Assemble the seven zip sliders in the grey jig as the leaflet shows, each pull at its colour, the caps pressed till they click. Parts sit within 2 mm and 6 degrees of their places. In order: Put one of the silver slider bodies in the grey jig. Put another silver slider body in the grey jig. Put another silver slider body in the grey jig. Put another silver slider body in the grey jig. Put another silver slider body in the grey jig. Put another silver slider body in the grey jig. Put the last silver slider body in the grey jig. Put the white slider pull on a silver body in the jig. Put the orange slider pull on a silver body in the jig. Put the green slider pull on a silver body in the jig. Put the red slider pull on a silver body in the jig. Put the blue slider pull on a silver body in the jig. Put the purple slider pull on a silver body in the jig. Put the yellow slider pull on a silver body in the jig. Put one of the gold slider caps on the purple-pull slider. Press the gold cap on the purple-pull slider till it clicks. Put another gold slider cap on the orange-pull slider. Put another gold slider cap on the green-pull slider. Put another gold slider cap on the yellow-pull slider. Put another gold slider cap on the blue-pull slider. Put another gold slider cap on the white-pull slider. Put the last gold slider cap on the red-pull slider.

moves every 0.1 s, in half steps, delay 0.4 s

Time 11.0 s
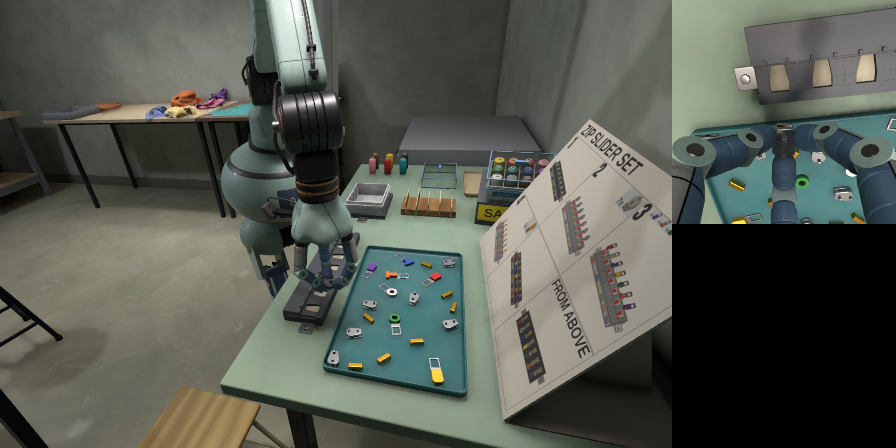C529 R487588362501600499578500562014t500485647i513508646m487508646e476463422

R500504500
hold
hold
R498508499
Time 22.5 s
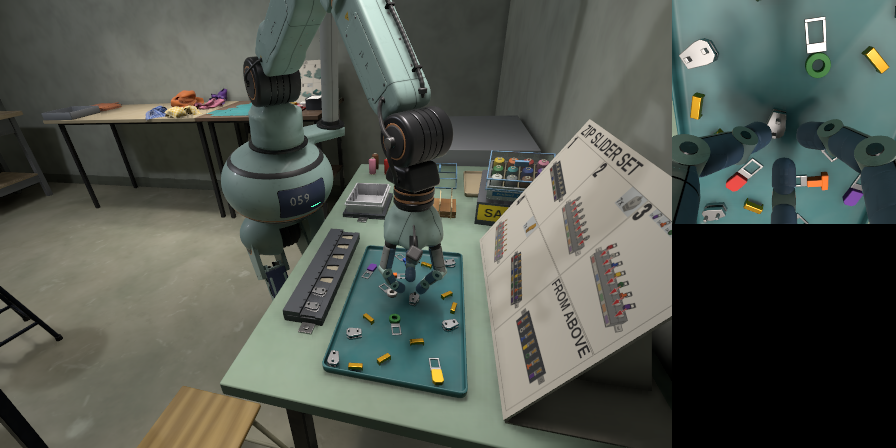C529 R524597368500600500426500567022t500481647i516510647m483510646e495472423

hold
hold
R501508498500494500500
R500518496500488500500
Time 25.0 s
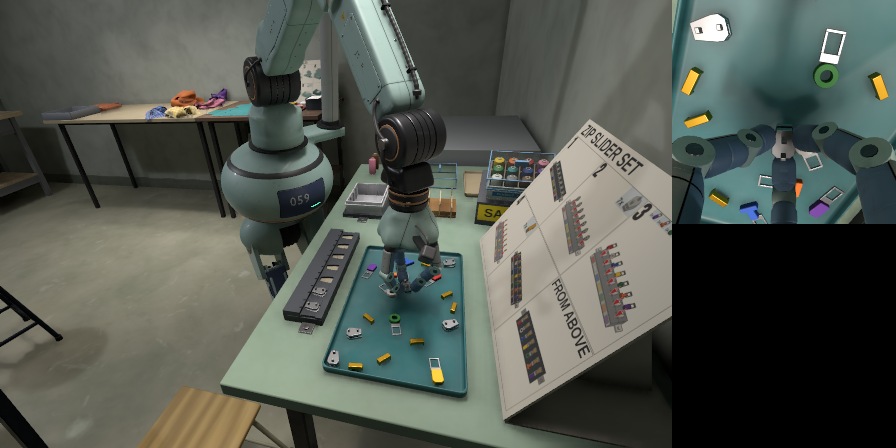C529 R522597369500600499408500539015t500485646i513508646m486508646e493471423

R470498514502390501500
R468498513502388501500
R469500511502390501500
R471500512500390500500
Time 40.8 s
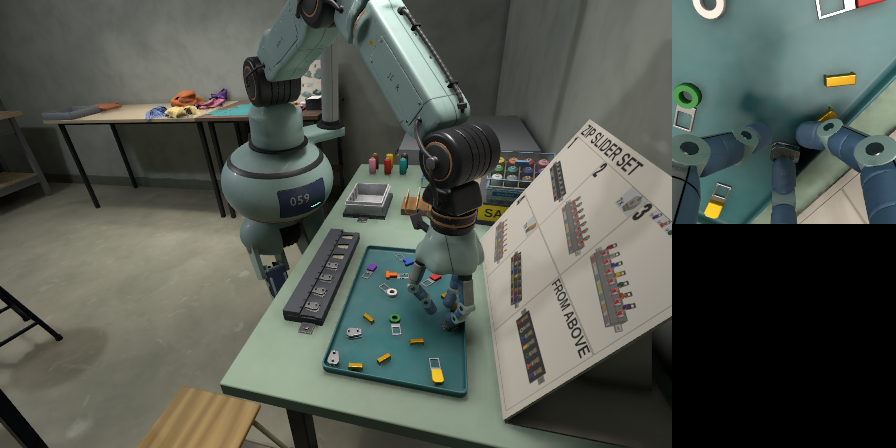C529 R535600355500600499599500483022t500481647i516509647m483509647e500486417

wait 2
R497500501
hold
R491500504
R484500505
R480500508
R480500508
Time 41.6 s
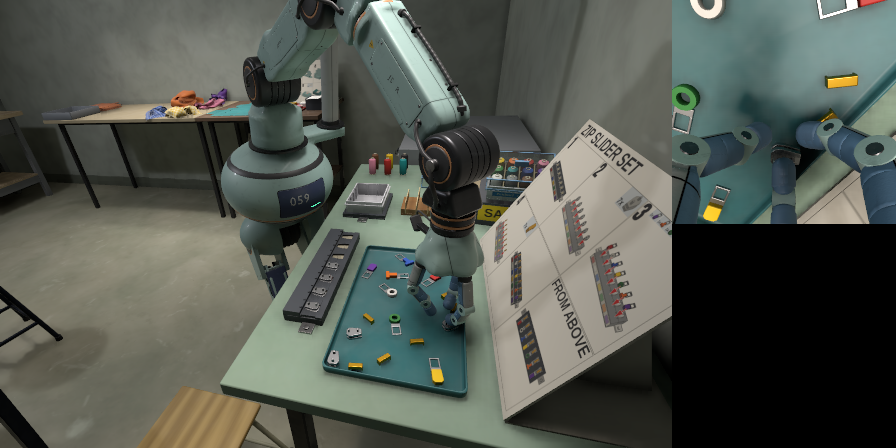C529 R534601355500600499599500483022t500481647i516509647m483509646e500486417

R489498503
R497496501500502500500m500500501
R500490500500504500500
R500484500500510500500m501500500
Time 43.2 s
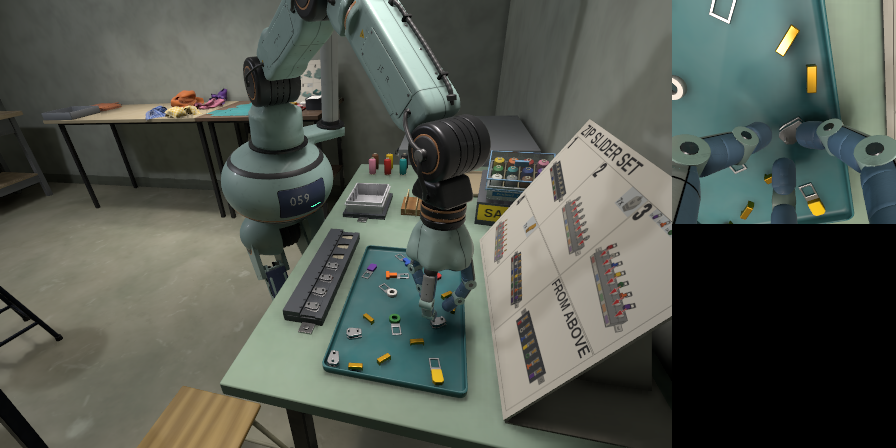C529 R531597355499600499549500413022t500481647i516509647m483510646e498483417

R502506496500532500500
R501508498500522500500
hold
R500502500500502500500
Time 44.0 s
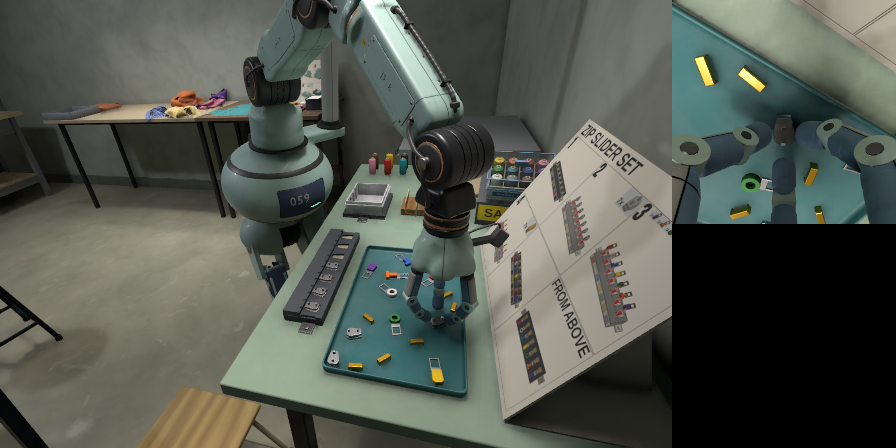C529 R531599353499600500474500404022t500481647i516509647m483510646e498486416

R498520499
R500516500t500505500i495498500m504498500
R500512500
R500506500t500505500i495497500
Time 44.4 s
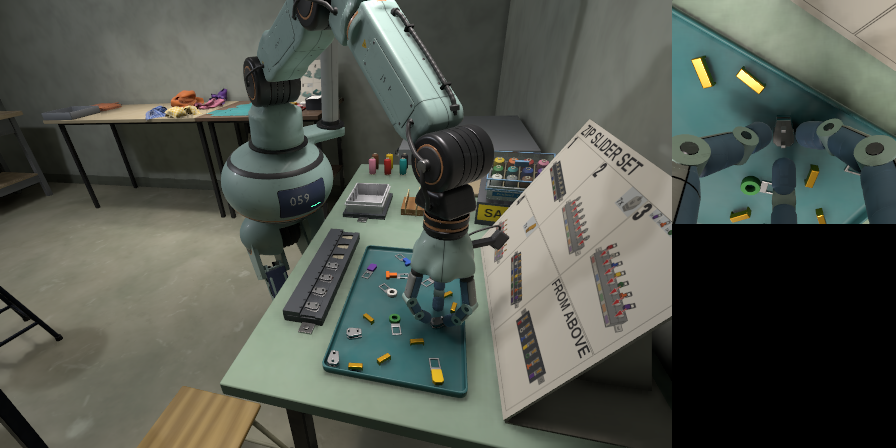C529 R531600353499600500472500404022t500481647i516509647m483510646e498486415

Rt500501500i499499500m501500500
R499504502t500504498i495497497m504497498
Rt500505497i494496496m506497497
hold
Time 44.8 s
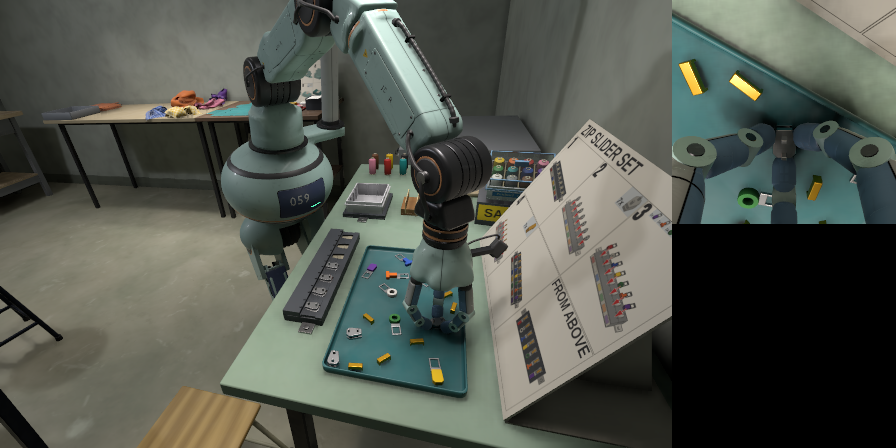C529 R531603353499600500472500404017t500484647i514508647m485509647e499489414

R500500500
R500496500
R499488502500498500500
R495478504500492500500t500503498i496497498m503498498
R487472516500474500500
R477470531500454500500t500503499
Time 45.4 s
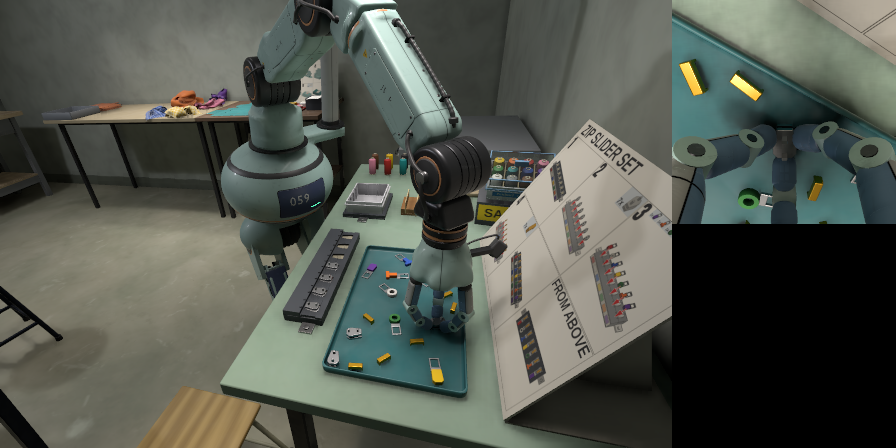C529 R531603353500600500472500404014t500485646i513508646m487508646e498489414

R466474543500434500500m503498499
R458480553500418500500t500504499i495496498
R452488560502406501500t500505498m504498498
R448494567502396501500m505497498
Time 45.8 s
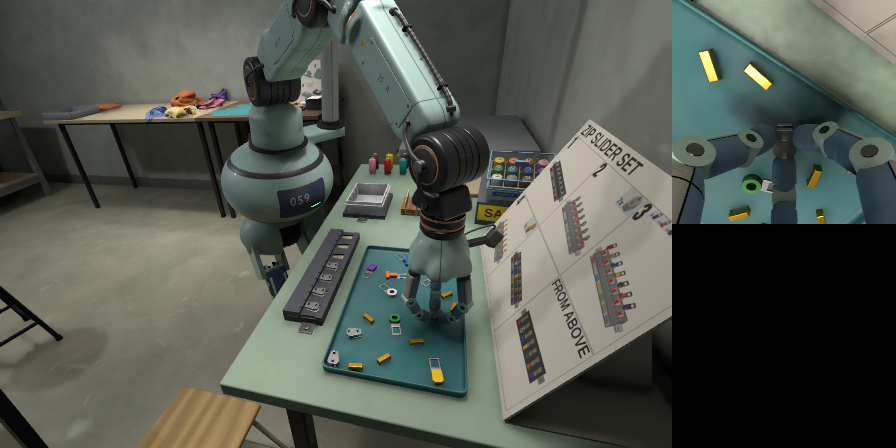C529 R531600353500600499477499403015t500485646i513508646m486508646e497484416

R444498570502392501500i495496497
R443498572502388501500
R444498570502390501500
R444500570502390501500
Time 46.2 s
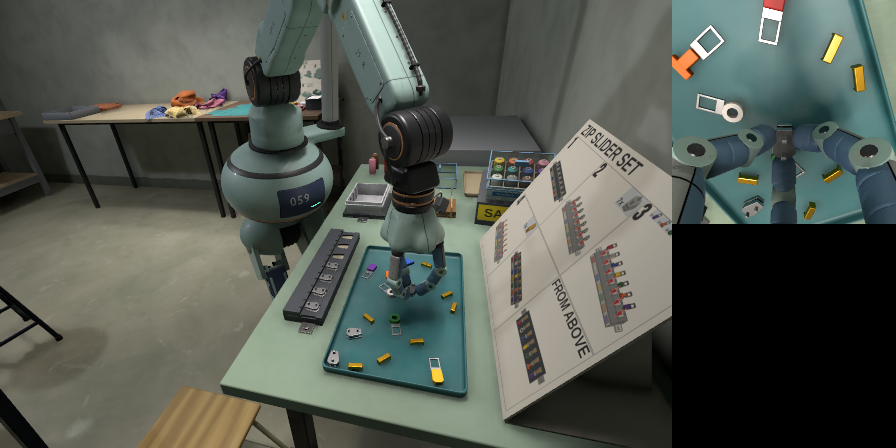C529 R521595365500600499539499408015t500485647i513508647m486508646e493471422

R446502567502396501500
R448502563502402501500
R454504557502412501500
R463506548500426500500
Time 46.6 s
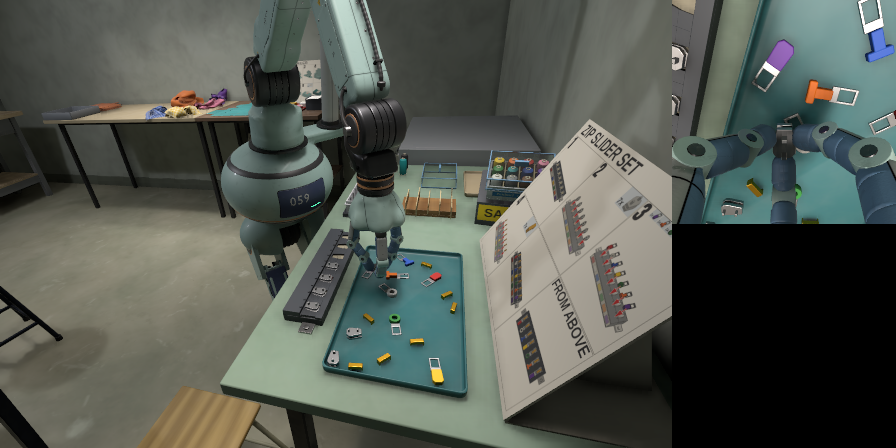C529 R509594381500600499594499467014t500485647i513508647m486508646e488461428

R470510539499438502500
R477512531501454503500
R486516518502472501500
R494516506500488500500t500504498i496496498m504498498
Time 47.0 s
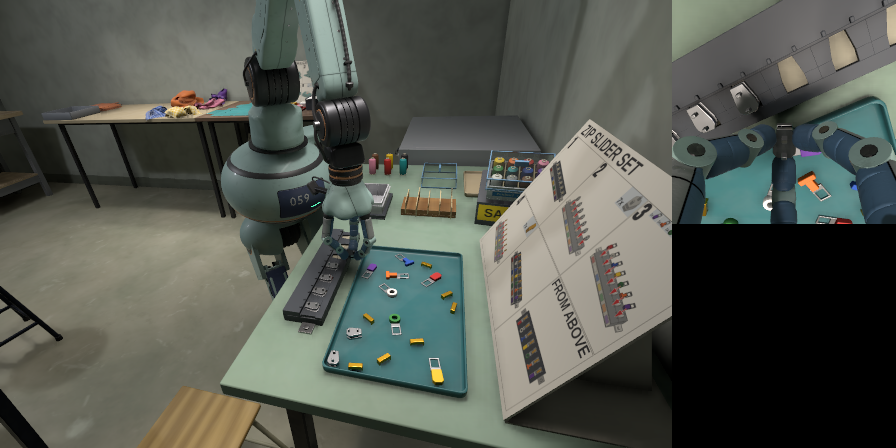C529 R499595393500600500595500531014t500485647i513508647m487508646e483455433

R496512503m503499498
hold
R500500500m503498499
Rt500503499
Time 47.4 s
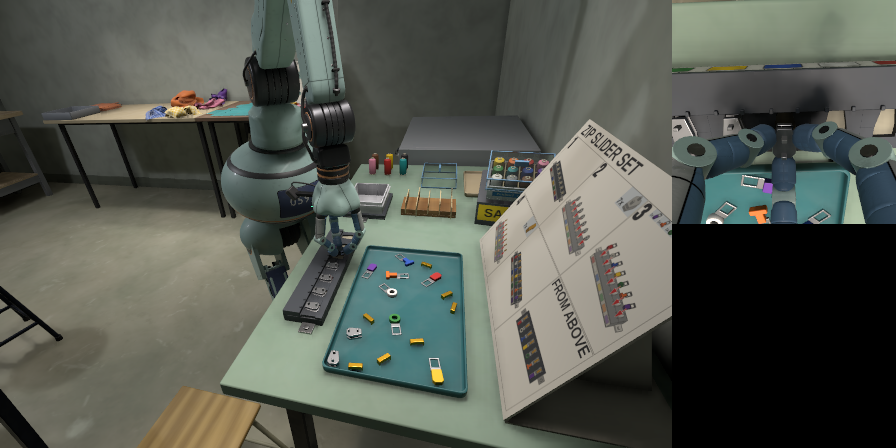C529 R493598401500600500573500568014t500485647i513508647m487508646e482455433

hold
hold
R500502500
hold
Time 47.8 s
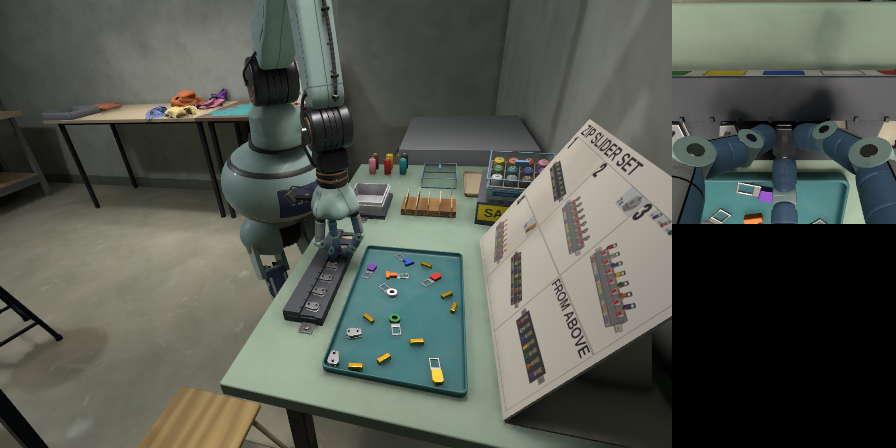C529 R493599402500600500572500569015t500485646i513508647m487508646e482455432

R500502500t500503499i497498499m502499499
Rt500501500i499499500m501500500
Rt500499500i501501500m499501500
Rt500497500i503502500m497502500
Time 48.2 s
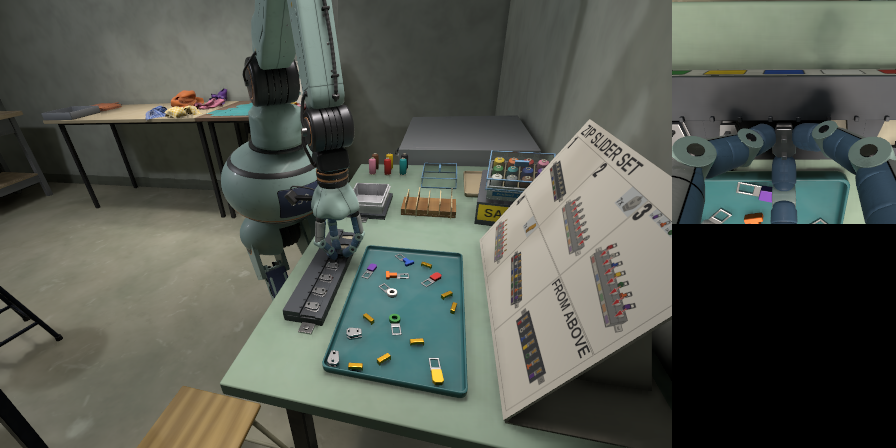C529 R493599402500600500572500569015t500485647i514507647m486508646e483456432

hold
Rm498501500
Rt500499500
hold
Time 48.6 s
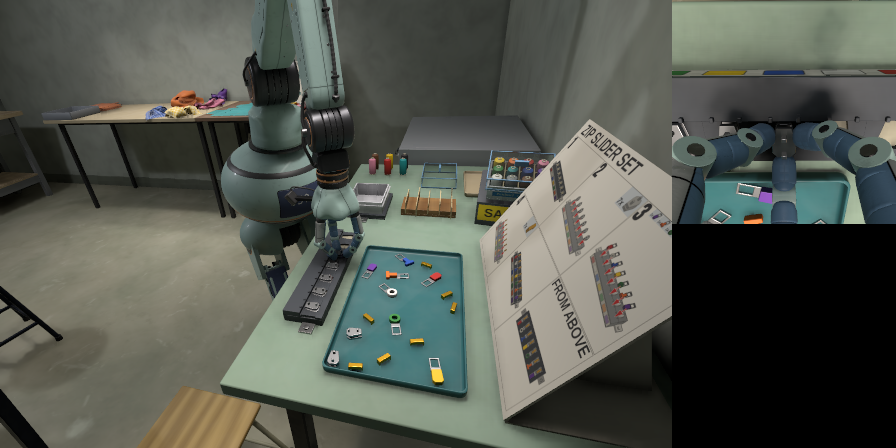C529 R493600402500600500572500569016t500484647i514508647m486508647e483456432

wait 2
R500490500
R499480497500504500500
R502476488500520500500
R504480475500540500500
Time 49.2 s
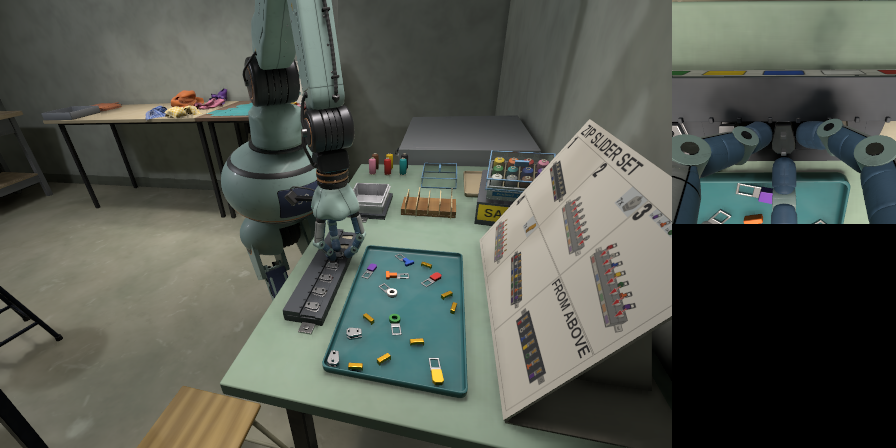C529 R493600402500600500572500569022t500481647i516509647m484510646e483456432

R506486463500558500500
R509490453500574500500
R511494445500586500500
R512496439500596500500
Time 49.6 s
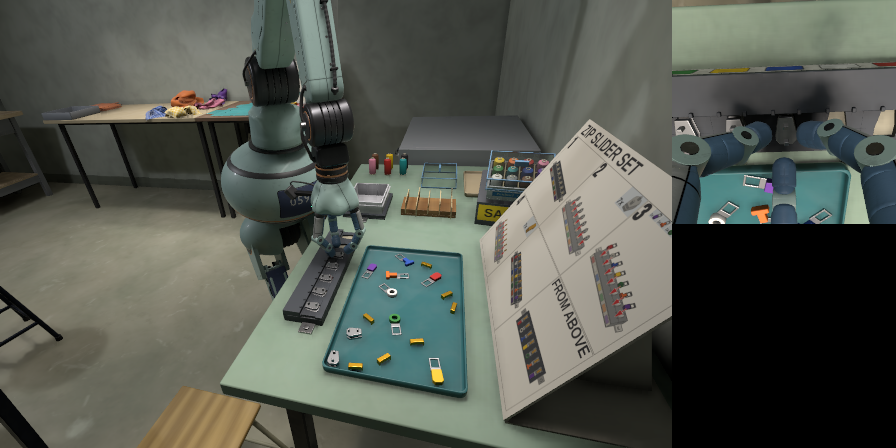C529 R493596401500600500577500564022t500481647i517509647m484510646e482454434

R512500439500600500500
R513500437500602500500
R512500436500604500500
R512500436498604499500
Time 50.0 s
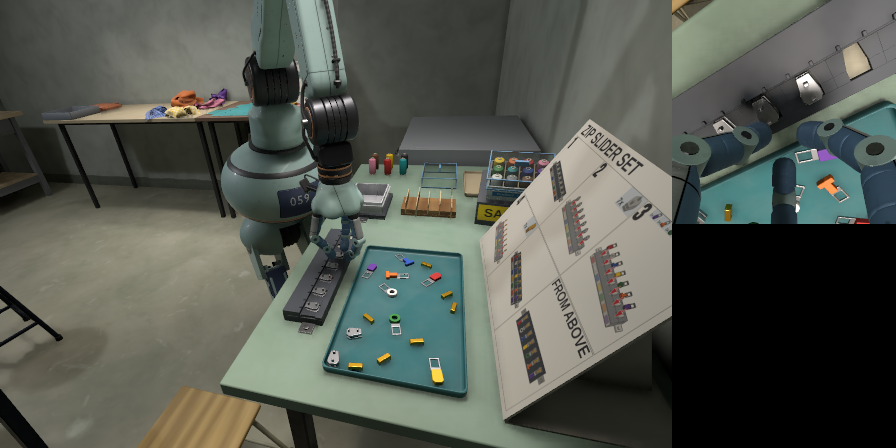C529 R495594391500600500599500516022t500481647i517509647m484510646e481455432

R513500434498602499500
R513502437500600500500
R511504440499598502500
R510504444497590501500
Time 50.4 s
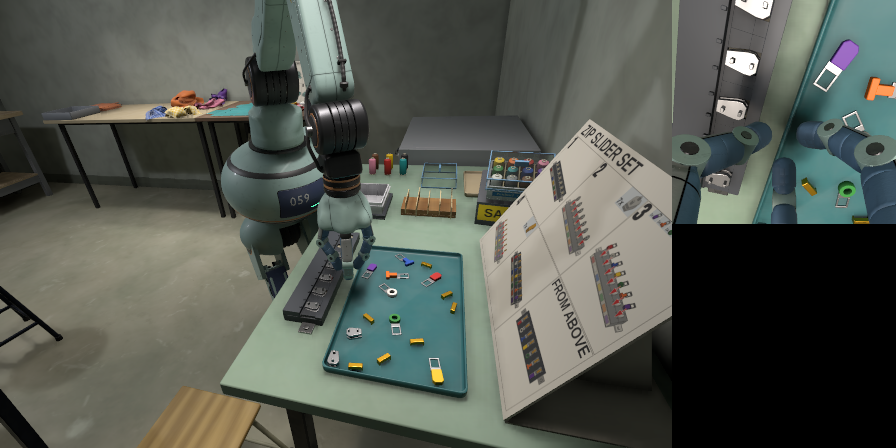C529 R497593377500600500582501443022t500481647i517509647m484510646e482461426

R509504448498580499500
R508506455498570499500
R508510464498558499500
R506512472500548500500
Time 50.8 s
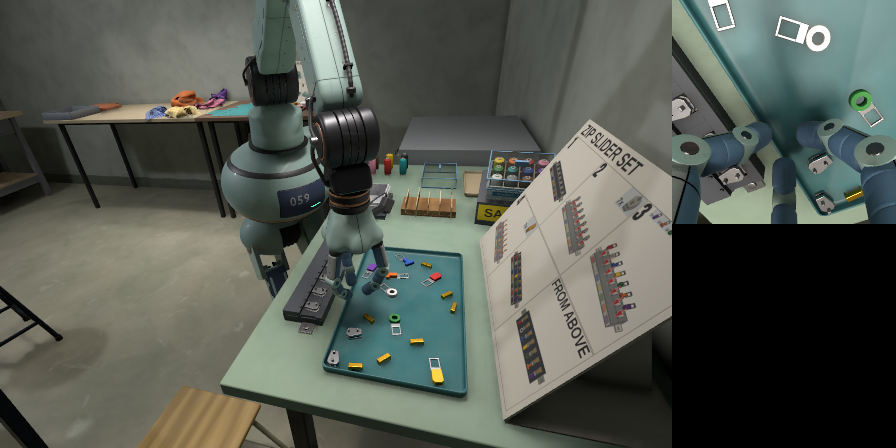C529 R500594363499600500520501402022t500481647i517509647m484510646e483468420

R504512480500534500500
R502514488498522499500
R501510494
R499504497500502500500
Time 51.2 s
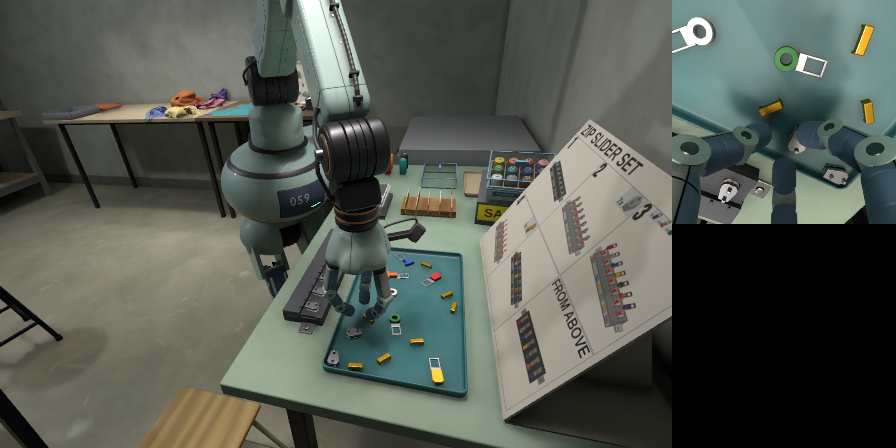C529 R502595353500600500466500406022t500481647i517509647m484510646e483474415

hold
hold
R500506500
R500512500
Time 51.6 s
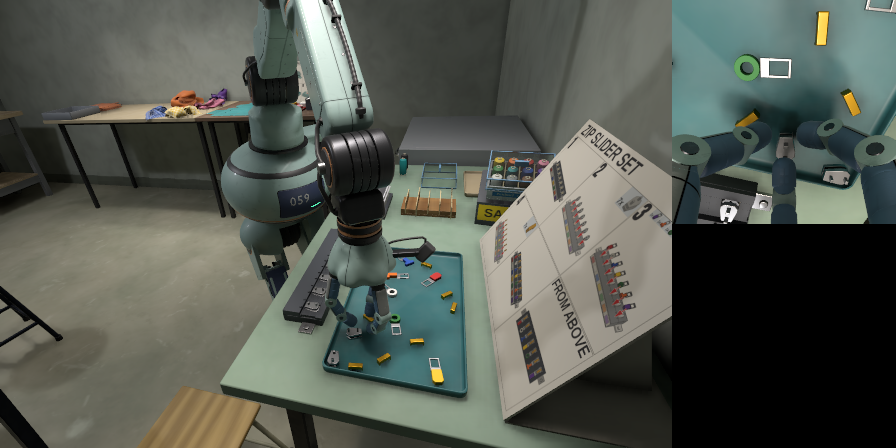C529 R502598350500600500450500413022t500481647i517509647m484510646e483478413

R500512500
R500508500
R500506500
hold
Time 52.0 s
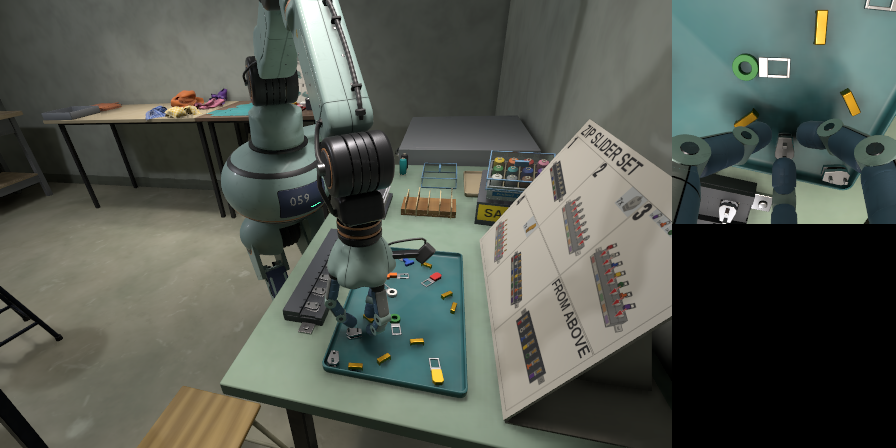C529 R502598350500600500450500413022t500481647i517509647m484510646e483479413

R500502500
hold
hold
R502502501
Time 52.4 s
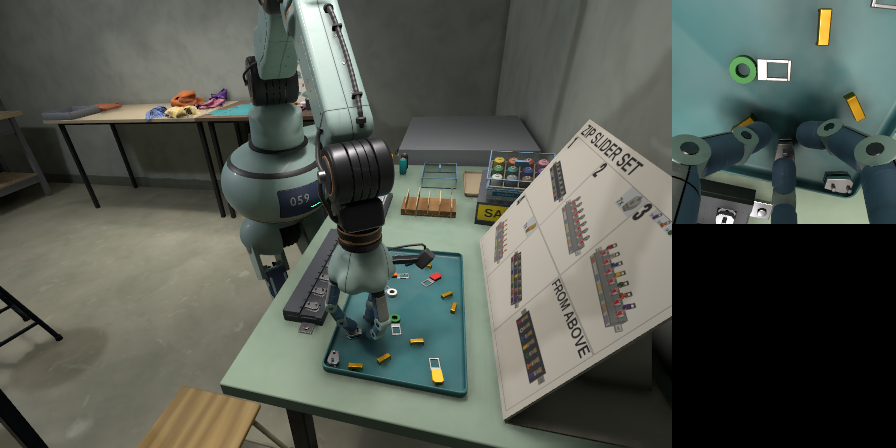C529 R502600350500600500450500413022t500481647i517509647m484510646e484480412

R504502497
R508502493
R514500491
R516500491
R516500488
R511498492
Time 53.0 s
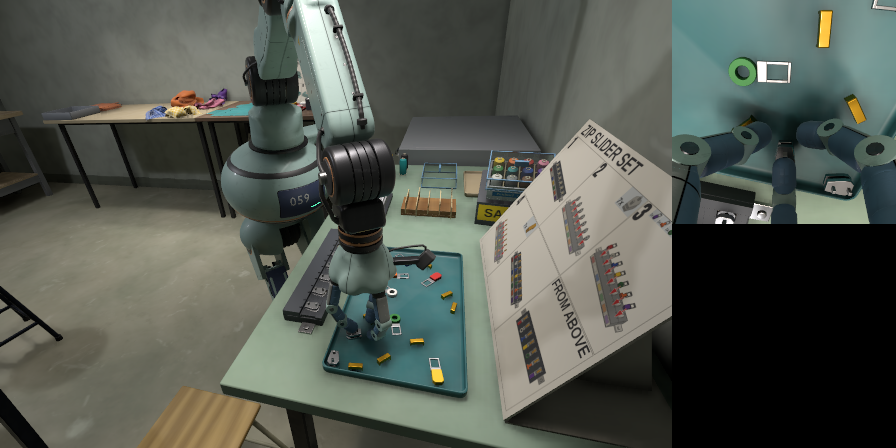C529 R503601350500600500450500413022t500481647i517509647m484509646e484480412

R504496497
R500490500
R496486500500502500500
R486490501500504500500
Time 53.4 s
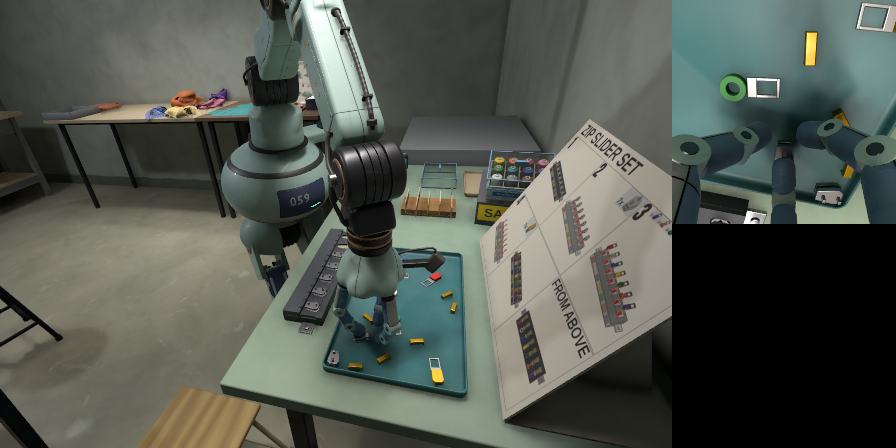C529 R505601348500600500450500413022t500481647i517509647m483509646e485482411

R475496500500506500500
R476500498500508500500
R482504500
R492504502499502502500
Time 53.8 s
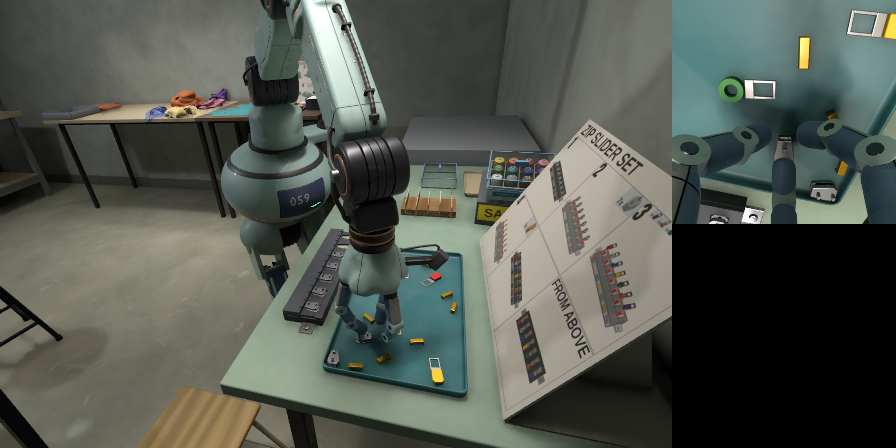C529 R506599347500600500450500413022t500481647i517509647m483510646e485482412

hold
R500500500500500500500
hold
hold
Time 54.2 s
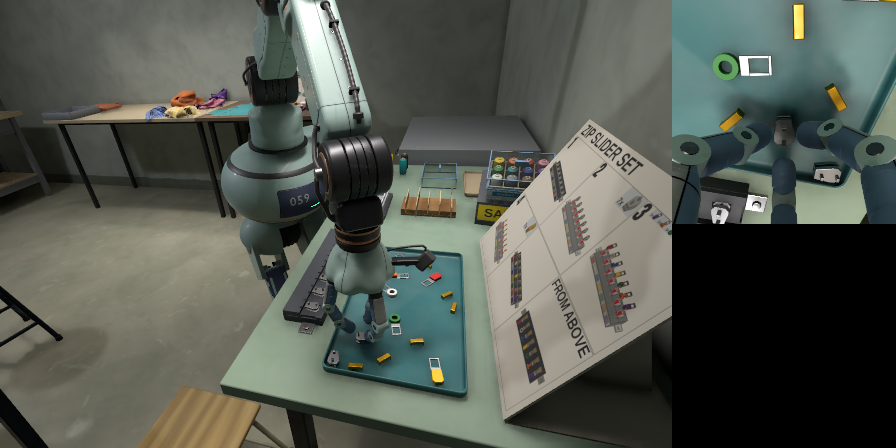C529 R502598347500600500446500416022t500481647i517509647m483510646e483480412

R500510500500502500500
R501520498
R501522498500502500500
R500516500t500506500i495497500m504498500
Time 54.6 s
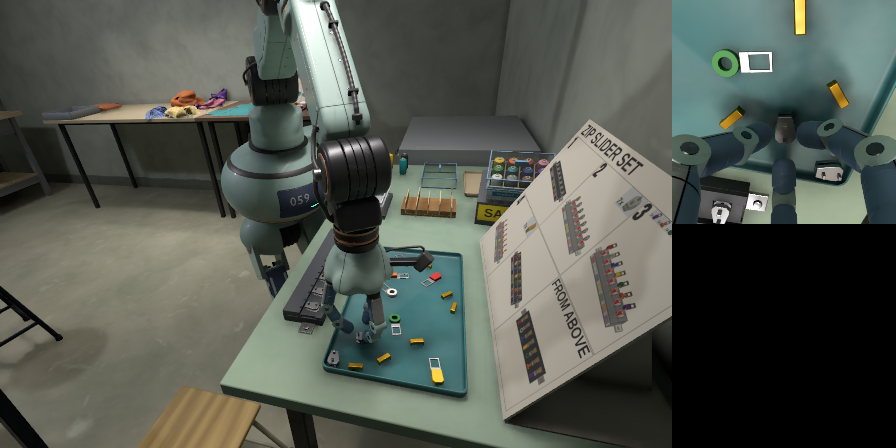C529 R501599347500600500445500416022t500481647i517509647m483510646e483480412

R500510500
R500506500t500506500i495497500m504498500
Rt500502499i498499499m501499499
Rt500505497i494496496m505497497
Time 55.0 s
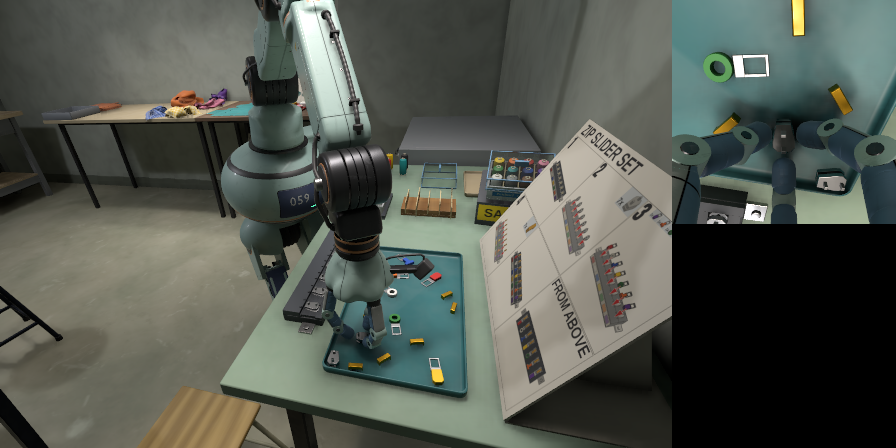C529 R501601347500600500445500417022t500481647i517509647m483510646e483482411

Ri493496496m506496497
Rm506497497
R499500502t500505498i494496497
R499496502
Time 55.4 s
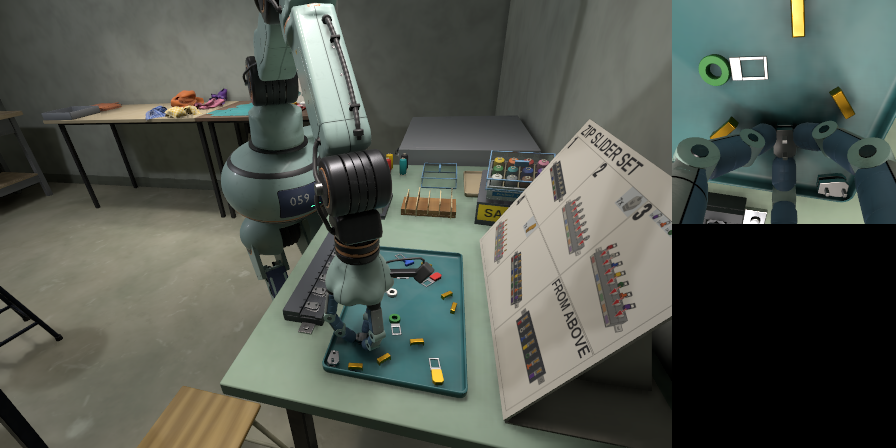C529 R501603347500600500444500417016t500485648i514508648m486508647e483483410

R501488503500498500500t500504498i495496497m504498498
R500478504500492500500i496496498m503498499
R499472520500476500500
R497468535500456500500
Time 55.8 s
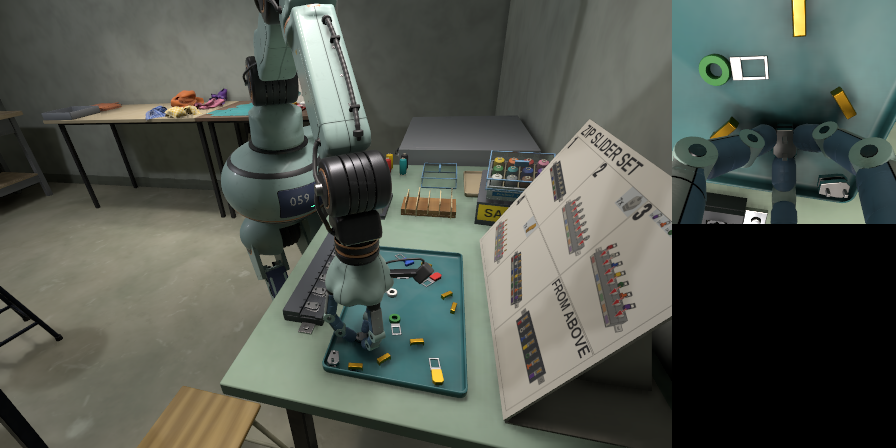C529 R501603347500600500444500417014t500486647i513508647m486508646e483483410

R497472548500438500500
R495476561500422500500
R494486571502408501500i494496497m505497497
R493492578502400501500t500505498
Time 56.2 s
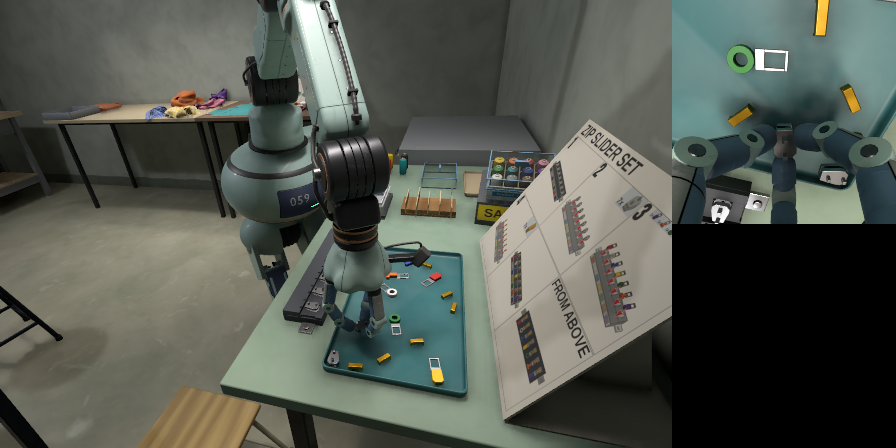C529 R501598350500600500455500411015t500486647i514508647m486508646e483479412

R493494580502396501500
R493496580502394501500i494495497
R492498582502392501500
R491500581503392499500
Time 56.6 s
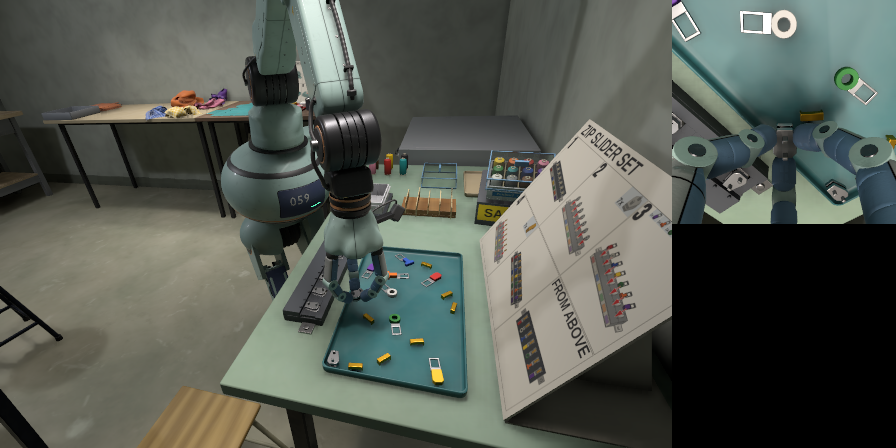C529 R500594364500600499517499401015t500486647i514508647m486508646e482468420

R492500582503390499500
R493502580502392501500
R493504576500398500500
R495504570500408500500
